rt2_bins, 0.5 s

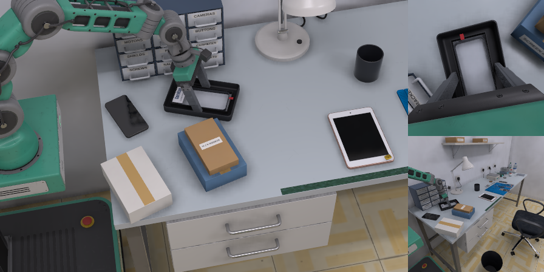R 592 120 21, 25 -11 -96, -40 -91 0, 88. Camera 435 -1204 1474, 7 63 -78, 98 -18 -5

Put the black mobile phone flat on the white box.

0 115 127 157 130 131 117 34
